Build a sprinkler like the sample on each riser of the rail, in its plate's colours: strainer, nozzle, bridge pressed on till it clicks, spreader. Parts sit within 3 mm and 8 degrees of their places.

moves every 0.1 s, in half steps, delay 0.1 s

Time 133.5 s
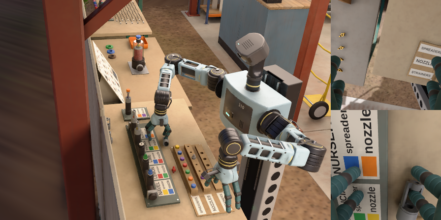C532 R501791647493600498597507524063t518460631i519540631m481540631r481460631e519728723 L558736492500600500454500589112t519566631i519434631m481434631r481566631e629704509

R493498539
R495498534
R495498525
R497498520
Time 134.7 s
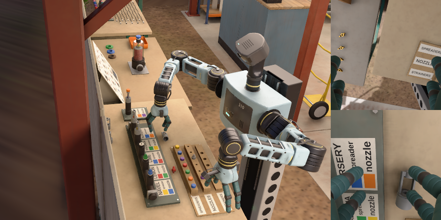C532 R502784656495600499597505524052t518466631i519534631m481534631r481466631e526727730 L558736492500600500454500589112t519566631i519434631m481434631r481566631e629703509

R553490480t500512498i500483496m500483496r500517496
R529496490500500496500t500526491i500462484m500462484r500539484
Rt500499501i500503501m500502501r500498501
Ri500515504
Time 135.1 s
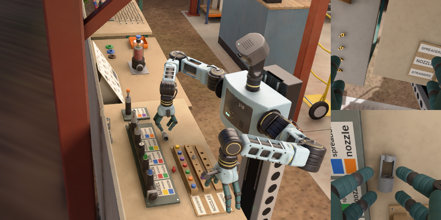C532 R510781652499600500597501524014t518482628i519513627m481513627r481487627e523726727 L558736492500600500454500589112t519566631i519434631m481434631r481566631e629703509

Rt500486504r500479506
hold
hold
R503510501493506499500t500498500i500503500m500503500r500497500
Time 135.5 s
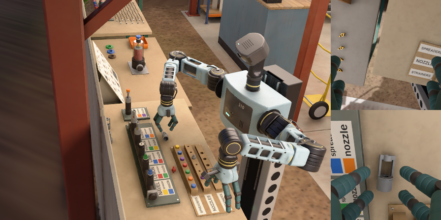C532 R510781652500600500597500524037t518472631i519526631m481526631r481474631e523726728 L558736492500600500454500589112t519566631i519434631m481434631r481566631e629703509

R503524501487512496500
R504538503479518495500m500502500
R502544504476520497500
R502548504481514498500
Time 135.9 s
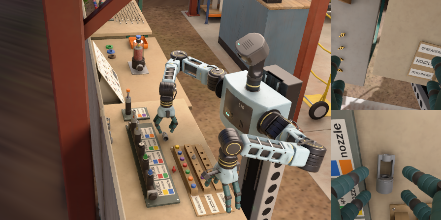C532 R511784652502600494598500519042t518471631i519529631m481529631r481471631e526727730 L558736492500600500454500589112t519566631i519434631m481434631r481566631e629703509

R502546504
R503532501
hold
hold
